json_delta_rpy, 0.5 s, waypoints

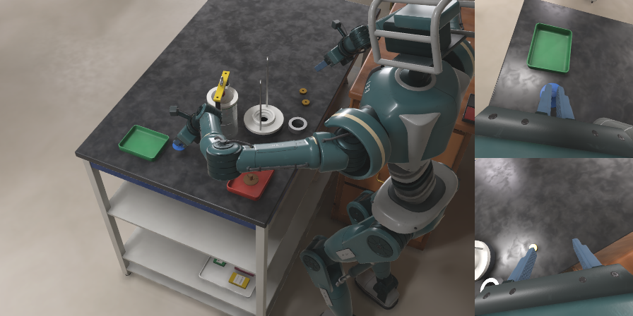R 458 -232 115, 58 0 -81, 0 -100 0, 71. L 598 342 70, 58 16 -80, 26 -96 0, 10. Base. Camera -422 1081 1415, 47 -46 -76, -72 -69 -3

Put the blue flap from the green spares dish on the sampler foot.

{"right": {"position": {"x": -0.1, "y": 0.1, "z": -0.3}}, "left": {"position": {"x": -151.9, "y": -89.5, "z": 10.7}, "rotation": {"roll": -0.2, "pitch": 0.5, "yaw": 2.9}, "grip": 0.00}, "base": {"forward": 0.0, "left": -0.1, "turn_left": 0.0}}
